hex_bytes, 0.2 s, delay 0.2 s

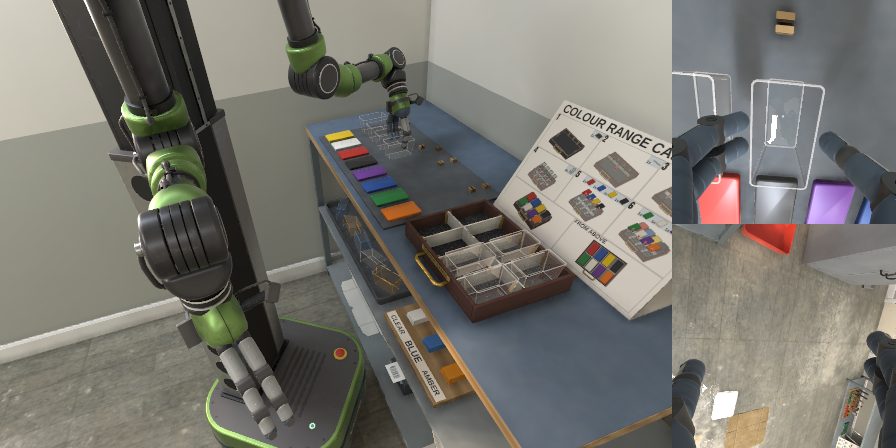R -140 469 263, 33 83 -45, 50 -56 -67, 126, tips 0 -75 146, 12 74 147, -12 74 147. L 160 576 1195, 0 100 0, 31 0 -95, 57, tips 0 37 145, 12 -36 147, -12 -36 147. Base. Camera 643, -5 60 79, 100 9 0

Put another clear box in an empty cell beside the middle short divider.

8008008008008008000008008008008008008008008008008008008008008008009BD8007BE80080083E7FF80083E7FF800800800
